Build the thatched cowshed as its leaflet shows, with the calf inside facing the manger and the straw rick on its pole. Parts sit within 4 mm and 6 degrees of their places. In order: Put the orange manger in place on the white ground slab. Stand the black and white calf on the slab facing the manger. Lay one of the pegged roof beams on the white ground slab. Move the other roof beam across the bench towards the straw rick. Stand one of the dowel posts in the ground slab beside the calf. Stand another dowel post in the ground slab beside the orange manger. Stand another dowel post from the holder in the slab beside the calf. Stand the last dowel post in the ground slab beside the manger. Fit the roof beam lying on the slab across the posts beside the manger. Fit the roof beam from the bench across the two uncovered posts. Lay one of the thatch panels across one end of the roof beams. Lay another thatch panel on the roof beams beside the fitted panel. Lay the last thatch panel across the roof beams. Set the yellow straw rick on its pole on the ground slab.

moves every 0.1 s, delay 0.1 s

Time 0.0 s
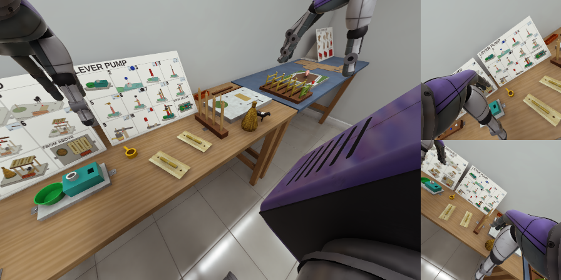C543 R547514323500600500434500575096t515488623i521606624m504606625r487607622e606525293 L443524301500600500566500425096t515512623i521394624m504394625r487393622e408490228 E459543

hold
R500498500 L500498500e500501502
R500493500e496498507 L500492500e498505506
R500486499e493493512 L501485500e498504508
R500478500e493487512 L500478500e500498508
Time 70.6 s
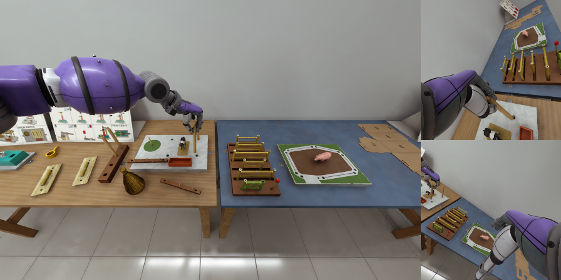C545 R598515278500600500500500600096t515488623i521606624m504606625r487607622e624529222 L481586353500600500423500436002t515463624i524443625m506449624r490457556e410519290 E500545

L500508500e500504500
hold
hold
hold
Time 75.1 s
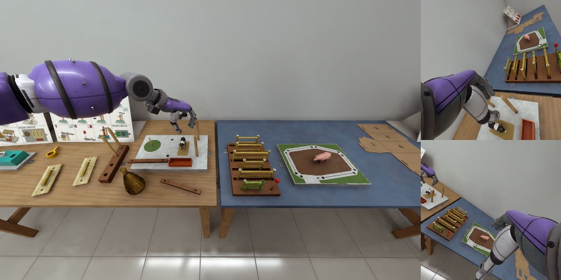C545 R598515278500600500500500600096t515488623i521606624m504606625r487607622e624529222 L470582354506600501424505436036t515478624i523428625m506428625r490460566e402521285 E500545

L448501499499500501500e477504479
L447500500499500501500e481503482
L447500500e483503482
L448500500500500501500
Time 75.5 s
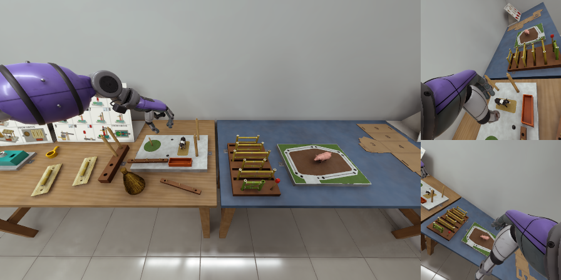C545 R598515278500600500500500600096t515488623i521606624m504606625r487607622e624529222 L448582353504600501424504436036t515478624i523428625m506428625r490460566e393523276 E500545

L448501499
L448501499499500502500
L447499499
L449500500
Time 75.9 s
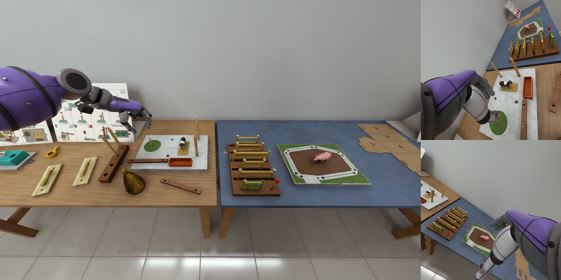C545 R598515278500600500500500600096t515488623i521606624m504606625r487607622e624529222 L427583353503600500423502436036t515478624i523428625m506428625r490460566e387526269 E500545

L448500500500500501500e496501495
L448500499
L446499499
L449501499500500501500
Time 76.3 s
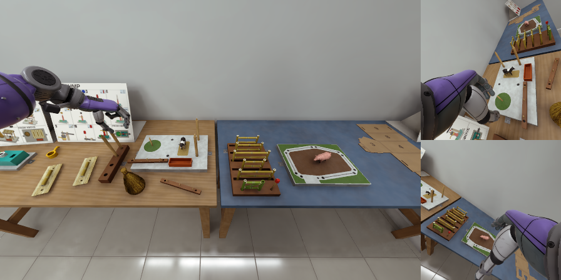C545 R598515278500600500500500600096t515488623i521606624m504606625r487607622e624529222 L405582352502600500423502436036t515478624i523428625m506428625r490460566e385527267 E500545

L454501500500500502500
L464504500
L477509500
L489510500
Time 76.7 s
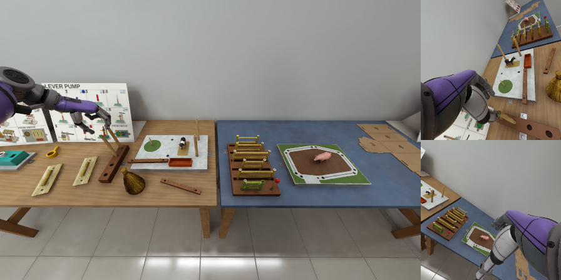C545 R598515278500600500500500600096t515488623i521606624m504606625r487607622e624529222 L389583352501600500423501436036t515478624i523428625m506428625r490460566e386529269 E500545

hold
hold
hold
L500507501t500496500i500504500m500505500
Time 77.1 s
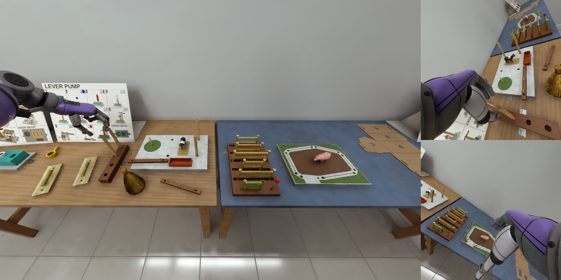C545 R598515278500600500500500600096t515488623i521606624m504606625r487607622e624529222 L386585352501600500423501436036t515478624i523428625m506428625r490460566e387530270 E500545

L500515501499500501500
L501523501i500504500m500505500
L500525500t500497500i500504500m500505500e504508503
L500523500t500497500i500504500m500505500
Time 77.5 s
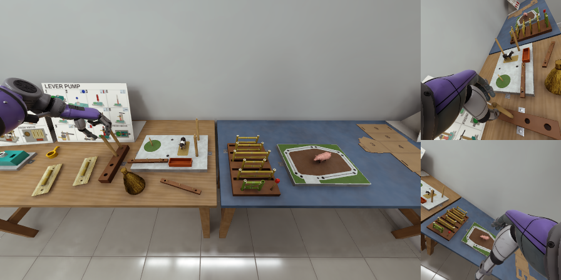C545 R598515278500600500500500600096t515488623i521606624m504606625r487607622e624529222 L386592352500600499423499436027t515474624i523432625m506433625r490460566e389533271 E500545

L500516500t500497500i500504500m500505500
L501509500t500497500i500504500m500505500
L500503500t500497500i500504500m500505500
Lt500496500i500504500m500505500
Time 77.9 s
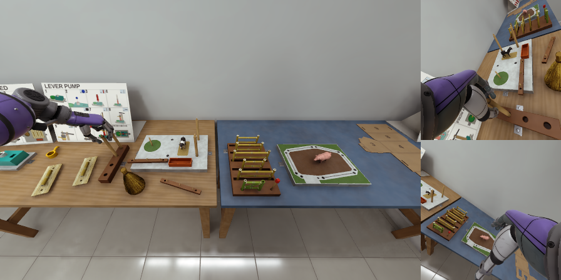C545 R598515278500600500500500600096t515488623i521606624m504606625r487607622e624529222 L386598352500600499423500436018t515471624i523437625m506440625r490460566e390535272 E500545

Li500504500m500505500
Lt499496500i500504500m500505500
Lt499496500i500504500m500505500
L500498500t500496500i500505500m500504500
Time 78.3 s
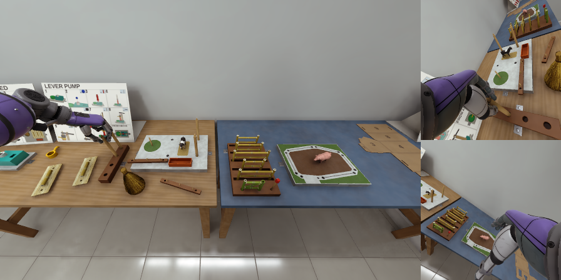C545 R598515278500600500500500600096t515488623i521606624m504606625r487607622e624529222 L386598352500600499423499436008t515467624i523442625m506446625r490460566e390535272 E500545

L500490500t500501500i500503500m500503500
L500480501t501496499i500502499m500502499
L502470502t501490497i499503498m500503498r500500497
L508466504t501485495i499504498m499504497
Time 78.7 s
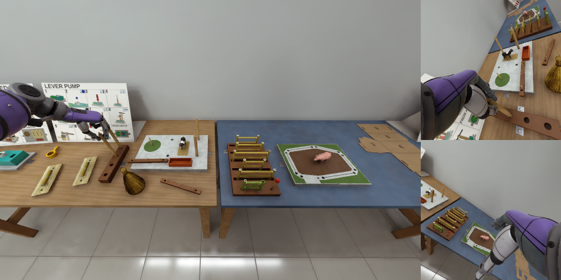C545 R598515278500600500500500600096t515488623i521606624m504606625r487607622e624529222 L386592352500600500423500436005t515467624i524444625m506449625r490460566e389533272 E500545

L522469510t501487496i499505498r500500497
L536477517i498509497m500504498r500500497e506486507
L546482522t502491497m500502499
L548484523t502496499i498509497m500499501r500500497
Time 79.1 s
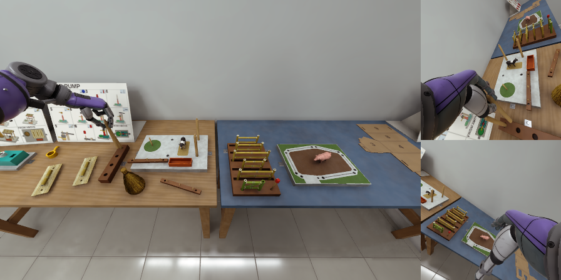C545 R598515278500600500500500600096t515488623i521606624m504606625r487607622e624529222 L397581357500600499423499436000t514462623i524442626m506452623r490460561e389528272 E500545

L547485522t502495499r500500497
L548484522
L548484523501499500500r500499498e522490520
L547486523e525490521
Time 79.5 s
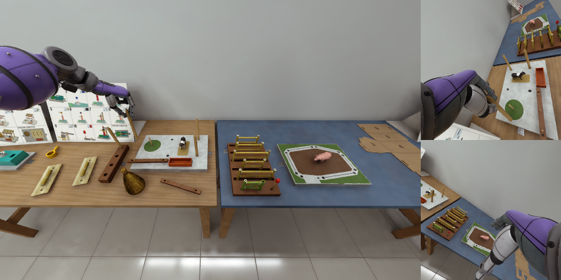C545 R598515278500600500500500600096t515488623i521606624m504606625r487607622e624529222 L416574367500600499423499436001t514463624i524442626m506452624r490460558e396524280 E500545

L549488523e529492521
L547495522m501498501r500499499e532497522
L545507521
L539523519
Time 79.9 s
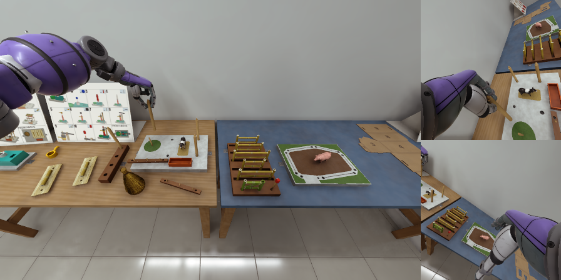C545 R598515278500600500500500600096t515488623i521606624m504606625r487607622e624529222 L436571376500600500424500435001t514463624i524442626m506451624r490458557e408521289 E500545

L527535513t502493498i498509497r500499499
L516539508
L506535503i497510497
L502524501t502494498
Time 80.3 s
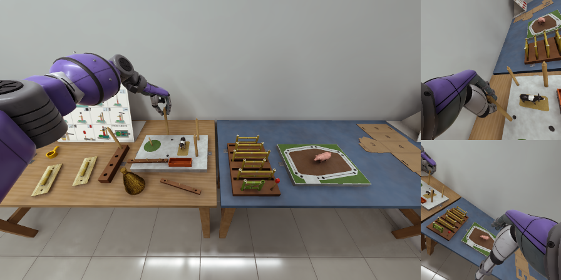C545 R598515278500600500500500600096t515488623i521606624m504606625r487607622e624529222 L446585381500600499424499435001t515462624i525442626m506451624r490457556e419529295 E500545

L500512500m500498501
hold
Lm500497502
L500501500
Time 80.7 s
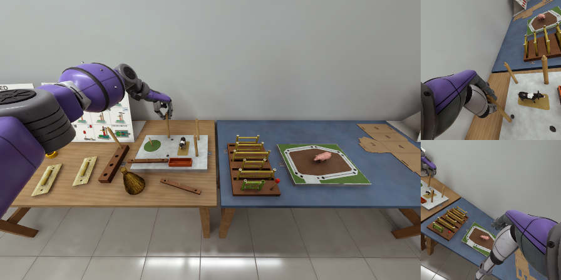C545 R598515278500600500500500600096t515488623i521606624m504606625r487607622e624529222 L446589381500600500424500435001t515463624i524442626m506451624r490457556e421532295 E500545

hold
L500500500500500499500
L499500500500500497500
L498501500500500495500
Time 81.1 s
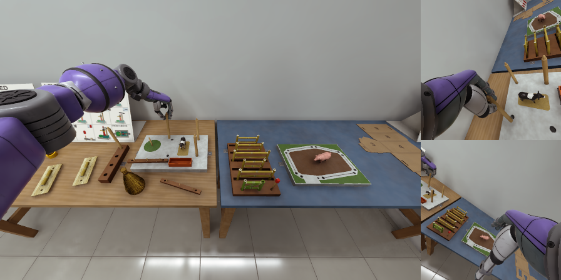C545 R598515278500600500500500600096t515488623i521606624m504606625r487607622e624529222 L446589381501600500424500435001t515463624i524442626m506451624r490457556e421532295 E500545

L498501500500500494500
L498500501500500494500
L498501501499500494500
L498501500499500494500
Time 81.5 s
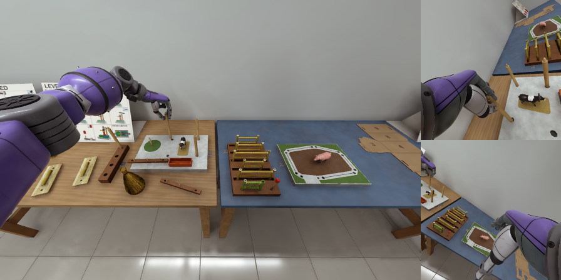C545 R598515278500600500500500600096t515488623i521606624m504606625r487607622e624529222 L446590381508600500424506435001t515463624i524443626m506451624r490457556e421534295 E500545

hold
hold
hold
hold
L501505500501500501500
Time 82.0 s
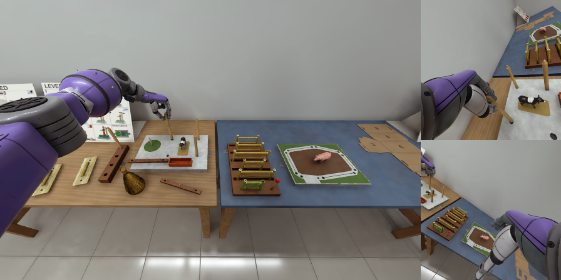C545 R598515278500600500500500600096t515488623i521606624m504606625r487607622e624529222 L445590381513599499425509435001t515463624i524443626m506451625r490457556e423536296 E500545

L501509500502500501500
L500511500
L499509501
L500505500
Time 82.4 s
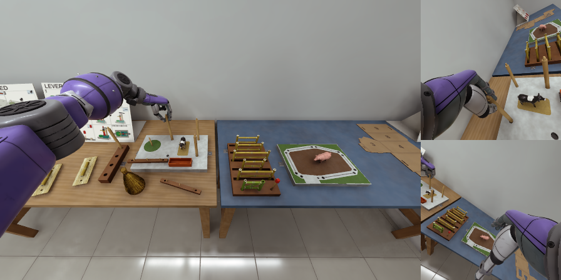C545 R598515278500600500500500600096t515488623i521606624m504606625r487607622e624529222 L446592381512599501424510435001t515463624i524443626m506451625r490457556e422537295 E500545

hold
hold
hold
L500504500
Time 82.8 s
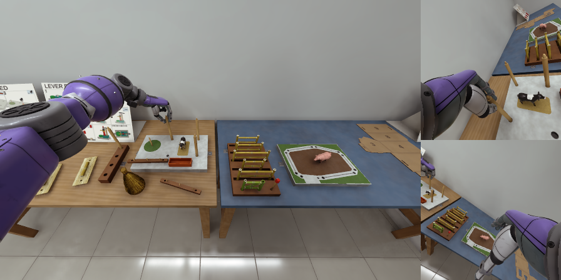C545 R598515278500600500500500600096t515488623i521606624m504606625r487607622e624529222 L445594381512599501425510435001t515463624i524443626m506451625r490457556e423538295 E500545

L500508500
L500511500
L499509500
L500505500
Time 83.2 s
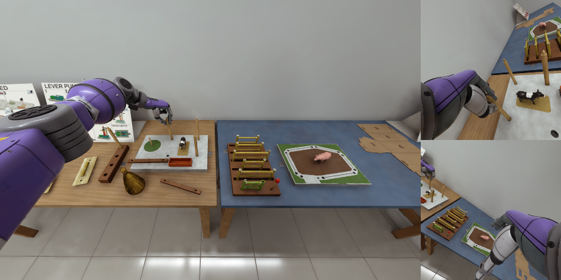C545 R598515278500600500500500600096t515488623i521606624m504606625r487607622e624529222 L445597381512599501424510435001t515463624i524443626m506451625r490457556e424540296 E500545

hold
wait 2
Lt502497499i499505498m500499500
Lt500500501i500500501m500500499
Lt500501500i500499500m500499500
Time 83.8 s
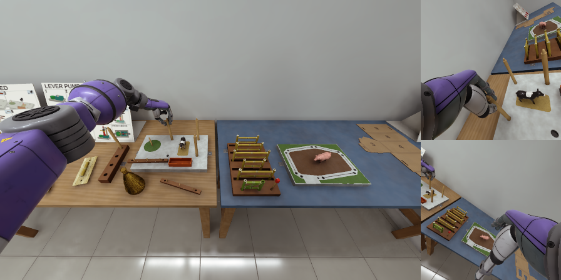C545 R598515278500600500500500600096t515488623i521606624m504606625r487607622e624529222 L445598381512599501424510435001t515463624i524443626m506451624r490457556e425540296 E500545

Lt500502500i500499500m500498501
Lt500502499i499498499m500496501
Lt500503500i499497500m500496501
L500500500t500508500i500493499m500486500r500501504
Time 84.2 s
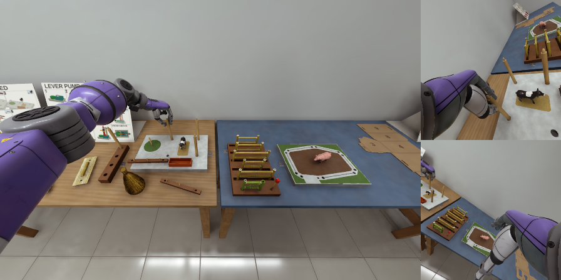C545 R598515278500600500500500600096t515488623i521606624m504606625r487607622e624529222 L445598381512599501424510435006t514465624i524440626m506449625r490457556e425540296 E500545

Lt500514500i500489499m500481500r500503506
Li500490499m500483500r500503507
Lt501506501i500494500r500501505
Lr500500504
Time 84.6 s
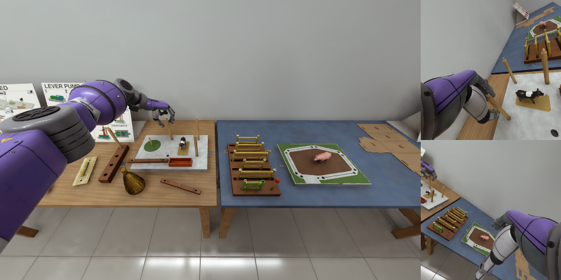C545 R598515278500600500500500600096t515488623i521606624m504606625r487607622e624529222 L445598381512599501424510435032t514478624i523430625m506431625r490460562e425540296 E500545

hold
L500495500
L500486500r500500501
L499476500
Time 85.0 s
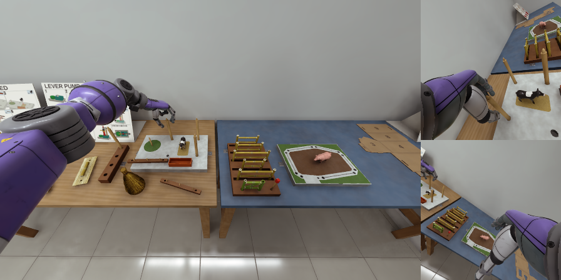C545 R598515278500600500500500600096t515488623i521606624m504606625r487607622e624529222 L445598381512599501424510435036t515479625i523428626m506428625r490460565e425540296 E500545

L499470500e486480498
L492470498499497501500e481478495
L479474494499493502500e470480488
L465482490499491502500e465485483
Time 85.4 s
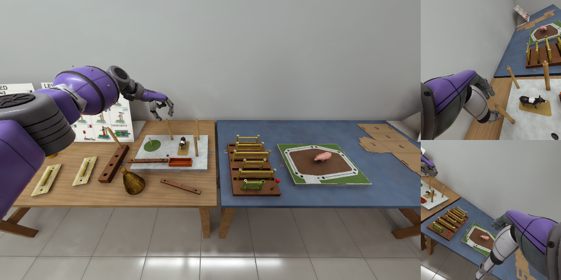C545 R598515278500600500500500600096t515488623i521606624m504606625r487607622e624528222 L444586381511599501425509434036t515479625i523428626m506428625r490460566e418533294 E500545

L455492487499491502500
L452499487499491503500
L450500487499491503500
L450500486499491502500
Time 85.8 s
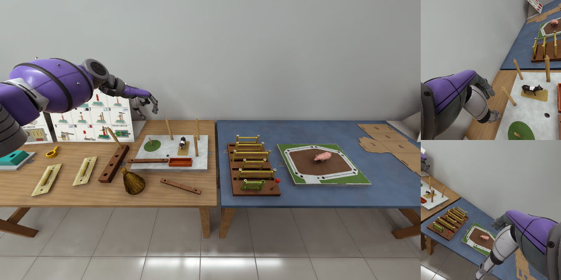C545 R598515278500600500500500600096t515488623i521606624m504606625r487607622e624529222 L428582376508600501434506425036t515479625i523428626m506428625r490460566e405528287 E500545

L450500486499491502500
L450500486499491503500e481495483
L450500486499491503500e484494484
L451500486499491503500
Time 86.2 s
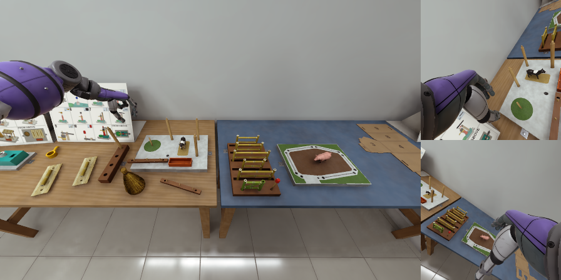C545 R598515278500600500500500600096t515488623i521606624m504606625r487607622e624529222 L407582370504600501444503417036t515479625i523428626m506428625r490460566e395528279 E500545

L454499488500491502500
L465504491500493502500
L477509494500494502500
L491510497
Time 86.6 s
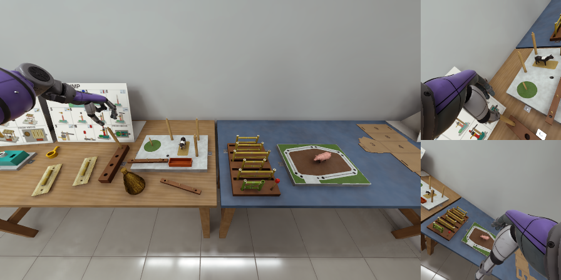C545 R598515278500600500500500600096t515488623i521606624m504606625r487607622e624529222 L389583365501600500455501411036t515479625i523428626m506428625r490460566e390527274 E500545

L496506499499498501500
L499501500
hold
hold
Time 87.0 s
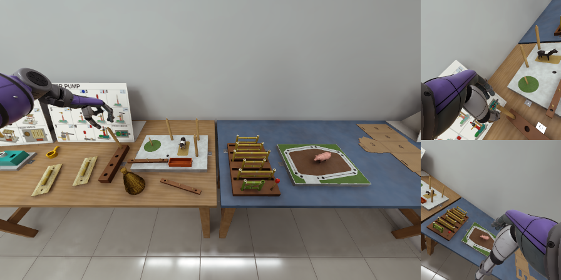C545 R598515278500600500500500600096t515488623i521606624m504606625r487607622e624529222 L386585365500600500458499409036t515479625i523428626m506428625r490460566e390528273 E500545

L500507500t500493500i500505500m500504501
L500515500
L501523500t500493499i500506500m500505500
L501526500501500500500t500494500i500506500m500506500
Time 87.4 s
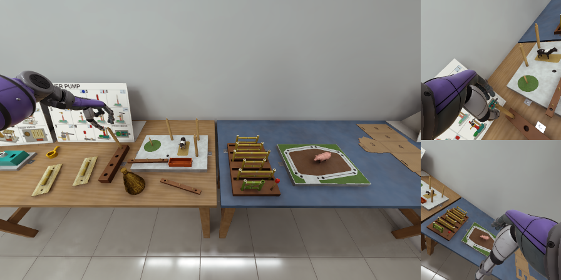C545 R598515278500600500500500600096t515488623i521606624m504606625r487607622e624529222 L386587365499600499458499409031t515476625i523430626m506430625r490460566e390530274 E500545

L501523500t500495500i500506500m500506500
L500517500i500506500m500505500
L500508500t500495500i500506500m500506500
L500504500t500495500i500506500m500506500
